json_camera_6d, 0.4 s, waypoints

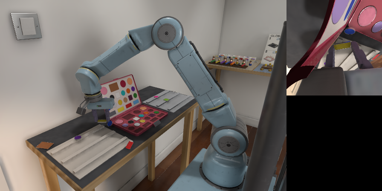R -192 97 806, 6 91 40, 100 -3 -9, 39. Camera 441, -1 -92 -38
{"arm": {"position": [-0.192, 0.097, 0.806], "rotation": [0.075, -0.409, 0.909, 0.995, -0.027, -0.095], "gripper": 0.039}}

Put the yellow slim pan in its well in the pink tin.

{"arm": {"position": [-0.093, 0.093, 0.799], "rotation": [-0.409, -0.341, 0.847, 0.910, -0.221, 0.350], "gripper": 0.036}}
